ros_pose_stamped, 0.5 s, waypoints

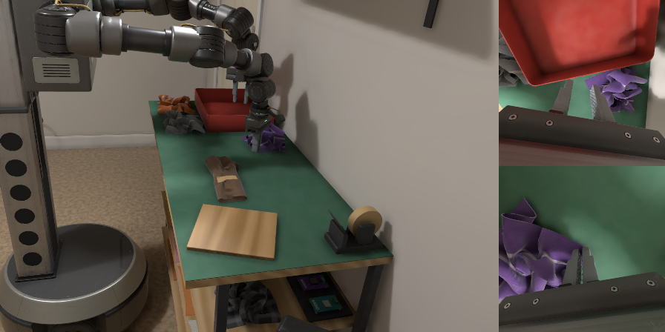R 656 -161 14, 0 0 -100, -65 -76 0, 5. L 635 16 132, -1 0 -100, 89 -46 -1, 30. Base. Camera 224 -1447 608, 27 85 -44, 96 -27 8
right_pose: {position: {x: 0.6556, y: -0.1611, z: 0.0136}, orientation: {x: -0.937, y: 0.349, z: 0.001, w: 0.001}}
right_gripper: {position: 0.0046}
left_pose: {position: {x: 0.6352, y: 0.0165, z: 0.1323}, orientation: {x: -0.853, y: -0.522, z: 0.002, w: 0.002}}
left_gripper: {position: 0.0304}
base: {forward: 0.0000, left: 0.0000, turn_left: 0.000}

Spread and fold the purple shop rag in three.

right_pose: {position: {x: 0.6586, y: -0.1577, z: 0.0116}, orientation: {x: -0.937, y: 0.348, z: -0.001, w: 0.001}}
right_gripper: {position: 0.0073}
left_pose: {position: {x: 0.6364, y: 0.0166, z: 0.1323}, orientation: {x: -0.854, y: -0.520, z: 0.002, w: 0.002}}
base: {forward: 0.0000, left: 0.0000, turn_left: -0.001}
